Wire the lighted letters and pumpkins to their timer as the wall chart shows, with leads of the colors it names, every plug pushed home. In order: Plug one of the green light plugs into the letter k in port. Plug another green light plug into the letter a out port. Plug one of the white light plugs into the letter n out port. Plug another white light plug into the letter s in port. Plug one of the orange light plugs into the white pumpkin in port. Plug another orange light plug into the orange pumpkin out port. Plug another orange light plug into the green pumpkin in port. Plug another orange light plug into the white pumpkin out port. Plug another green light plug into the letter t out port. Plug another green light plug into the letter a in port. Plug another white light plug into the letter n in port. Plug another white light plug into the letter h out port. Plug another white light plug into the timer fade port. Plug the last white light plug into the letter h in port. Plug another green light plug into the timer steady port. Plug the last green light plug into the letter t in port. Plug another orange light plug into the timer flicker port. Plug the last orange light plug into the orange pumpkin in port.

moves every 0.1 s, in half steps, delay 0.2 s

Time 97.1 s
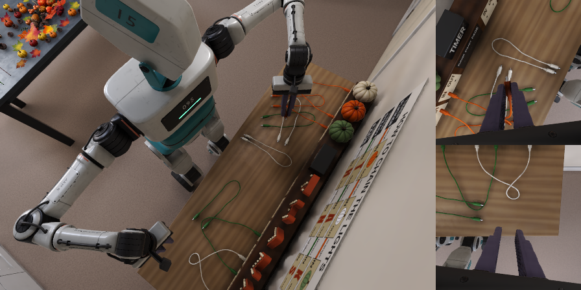C570 R433724239505600496431500427026e356670252 L545730365502596473400500493012e537676457

L574498606502450499500e438554546
L575510603502450499500e446544533
L581522602504450501500e456534525
L587536589502452499500
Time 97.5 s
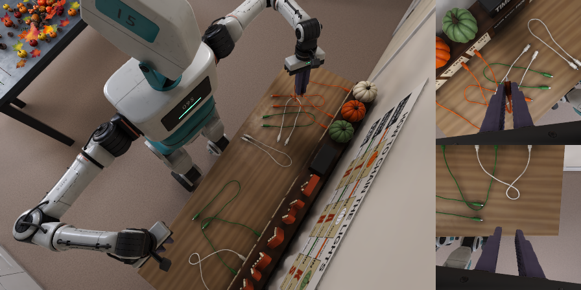C570 R433724239505600496431500427026e356670252 L561729388511596476410500457012e523687469

L589552577502456499500
L590572560502462499500
L590588541501466497500
L587594528501472497500e530484483
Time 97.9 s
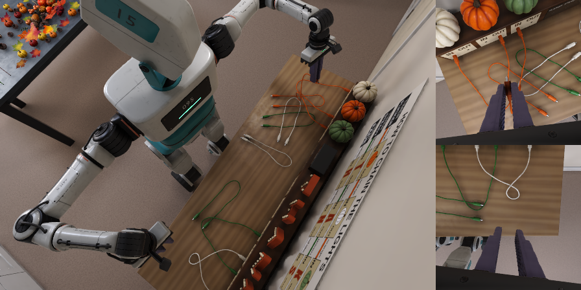C570 R433724239505600496431500427026e356670252 L580740404517597481428499431012e519689471

L584594518501478497500
L578590505501482496500
L568582494501488496500
L551562487501494497500
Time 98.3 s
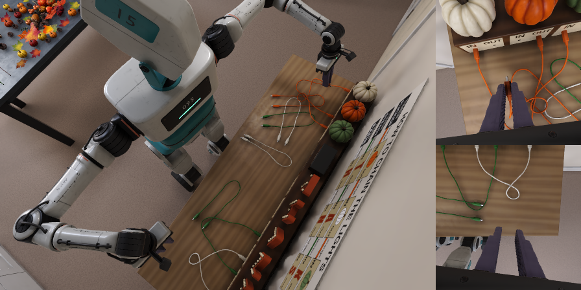C570 R433724239505600496431500427026e356670252 L596758407519597484440499420012e525685468

L532540487
L516520490
hold
hold
